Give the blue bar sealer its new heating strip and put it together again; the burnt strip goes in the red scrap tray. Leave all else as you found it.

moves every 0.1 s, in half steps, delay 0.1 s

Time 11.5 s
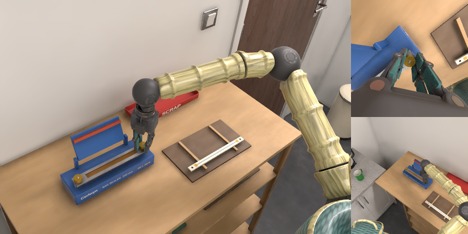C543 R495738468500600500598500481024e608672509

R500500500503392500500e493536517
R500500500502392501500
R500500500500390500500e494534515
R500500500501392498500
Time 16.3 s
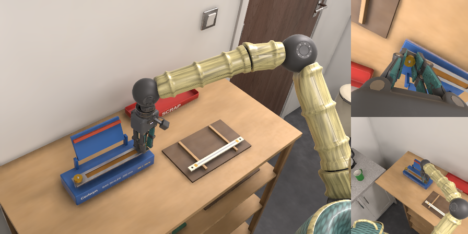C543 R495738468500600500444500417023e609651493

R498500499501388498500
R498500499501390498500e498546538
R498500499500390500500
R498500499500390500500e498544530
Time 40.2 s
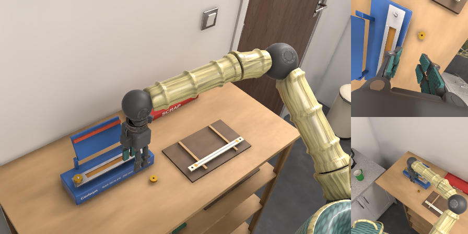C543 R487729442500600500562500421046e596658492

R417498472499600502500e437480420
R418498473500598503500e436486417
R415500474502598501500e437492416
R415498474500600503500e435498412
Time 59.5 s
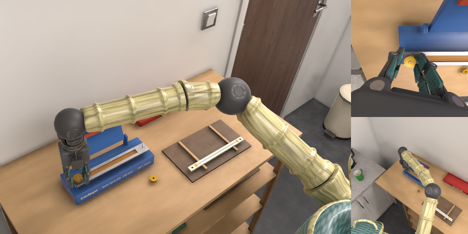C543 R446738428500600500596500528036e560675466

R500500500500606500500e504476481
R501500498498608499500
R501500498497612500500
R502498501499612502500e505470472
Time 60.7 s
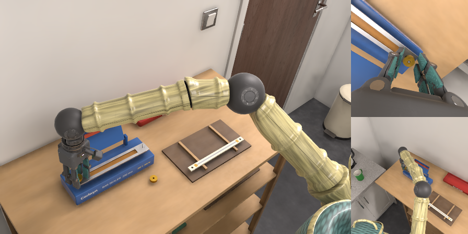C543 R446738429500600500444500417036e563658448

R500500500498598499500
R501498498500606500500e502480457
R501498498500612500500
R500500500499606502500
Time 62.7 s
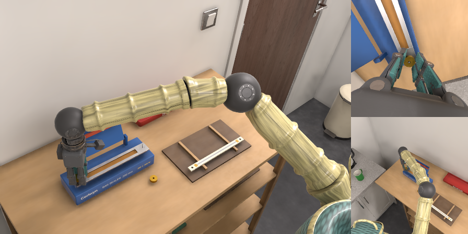C543 R446737429500600500515500401025e562664456

R497500498500386500500
R497500498500386503500e495530531
R497500498499390502500
R497500498500390500500e494532525
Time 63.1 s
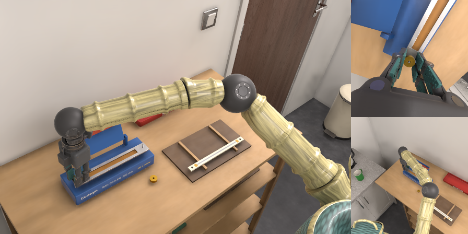C543 R446737429500600500583500444025e561670462

R498500496500392500500
R498500496500390500500e496530522
R498502496500390500500
R500502497500390500500e494530518
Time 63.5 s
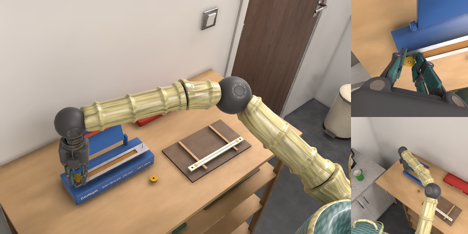C543 R446737429500600501598500521025e560676467

R500502497500392500500
R500500497500392500500e494528515
R500500497501392498500
R500502497501390498500e492530511
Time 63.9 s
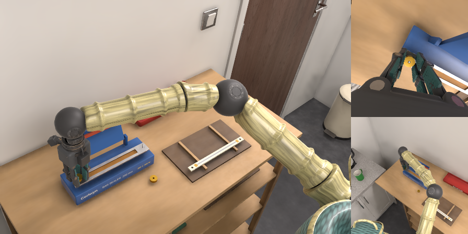C543 R446737429499600500554500584025e559681470

R501502498501406498500
R501502498500434500500
R501502498500462500500
hold
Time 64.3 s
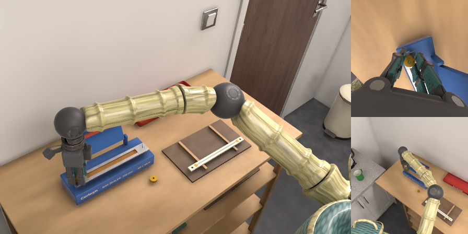C543 R445737429500600500491500600025e558685472

hold
hold
R501502498500514500511
R501502498500534500500e503496500
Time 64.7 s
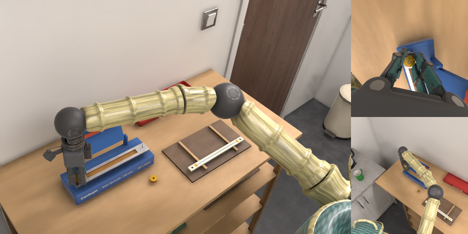C543 R445737429500600500484500599025e558686472

R501502498500564500500
R500498500498590499500e503484492
R500496500500602500500
R500498500500604500500e505478489
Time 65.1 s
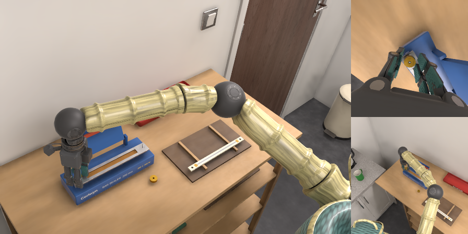C543 R446737428500600500528500596036e558683471

R501500498500604500500
R501500498499604502500e505478489
R500498500499604502500
R502500501497602500500
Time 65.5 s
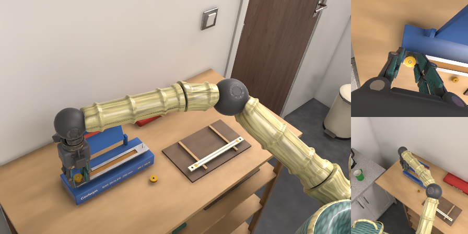C543 R446737428500600500587500549036e559678469

R500500500498604499500e504478484
R500498500500604500500
R498498499500604500500
R501498498500604500500e505474479
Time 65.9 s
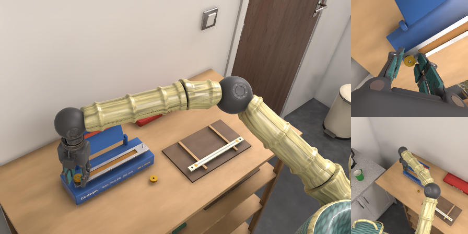C543 R446738429500600500597500474036e561673465

R501500498499602502500
R500500503499604502500
R502498501498604499500e504476474
R500498497498604499500
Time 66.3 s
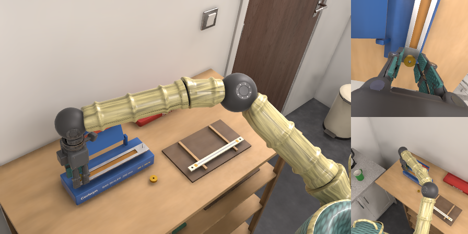C543 R446738429499600500551500414036e562667460

R498502499500602500500
R500498500500602500500e505474469
R503498500500604500500
R500500500499604502500
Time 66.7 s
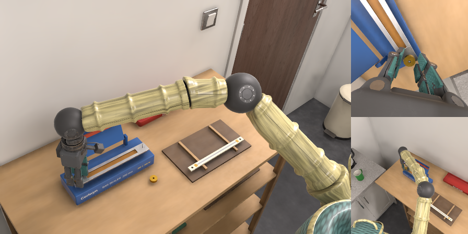C543 R446738428500600500477500403036e562661453

R500500500499604502500e503476465
R501498498500604500500
R500500500498602499500
R498500499500602500500e500482458
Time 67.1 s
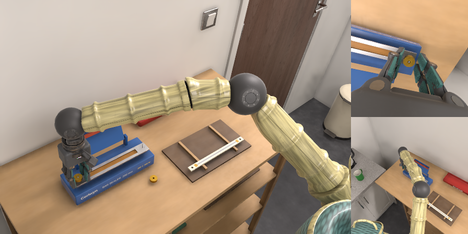C543 R446738429500600500415500447036e563656445

R500498500500604500500
R502498501499600502500
R501498498499576502500
R501500498500546500480
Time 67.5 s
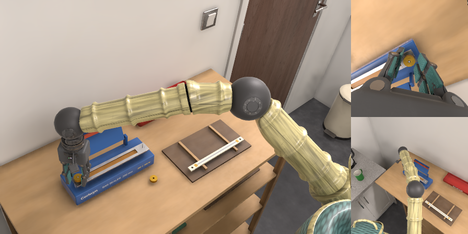C543 R446738429500600500402500519036e563652436

R500500500500508500500
R500502500500472500500e499508519
R500500500500434500500
R500500500501404498500
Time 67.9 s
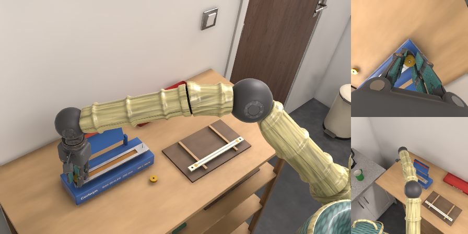C543 R446738429500600500405500530023e563652434

R500500500501390498500e500520552
R500500500500386500500
R500500500500386500500e499526553
R498500499500388500500
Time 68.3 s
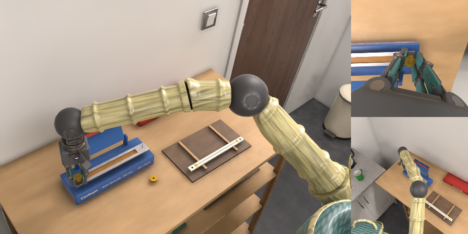C543 R446737429500600500411500455023e563655444

R498500499500388500500
R498498499500388500500e495530541
R498498499501388498500
R498498499502388501500e496530536
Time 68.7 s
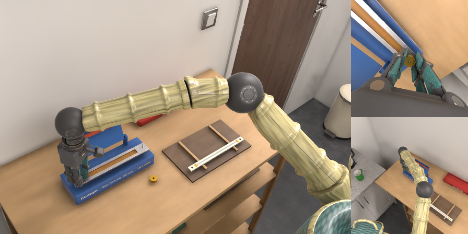C543 R446737429500600500473500404023e563661453

R498498499502388501500
R498498499502388501500e494530533
R498498499502386501500
R498498499500388500500
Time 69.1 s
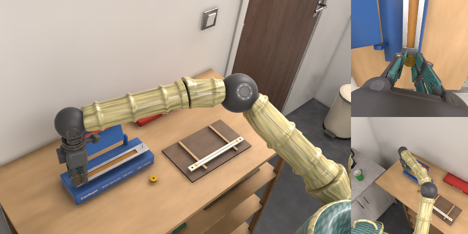C543 R446737429500600500554500416023e562668460

R498498499502390501500e494530525
R498498499502392501500
R498498499500394500500e495528521
R498498499500394500500
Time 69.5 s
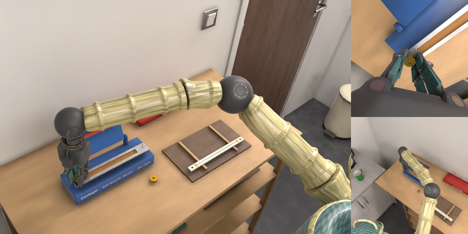C543 R446737429500600500598500481023e560674465

R498498499500392500500e494528518
R500498497502392501500
R498498499502392501500e494528515
R498498499500394500500
